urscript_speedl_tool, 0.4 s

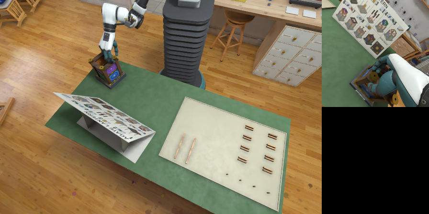R -293 654 680, 0 100 0, -37 0 -93, 37, tips 15 21 124, 24 73 126, 6 73 125, -10 41 65, -21 39 59. Base. Camera 823, -3 88 47, 100 4 0

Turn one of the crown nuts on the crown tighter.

speedl(in_tool([0.008, 0.000, -0.002, 0.02, 0.00, -0.74]), a=5)
rq_move(157)
set_thumb([0.000, 0.000, 0.000])
set_index([0.000, 0.000, 0.000])
set_middle([0.000, 0.000, 0.000])
set_ring([0.000, 0.000, 0.000])
set_little([0.000, 0.000, 0.000])
set_base([0.000, 0.000, 0.000])
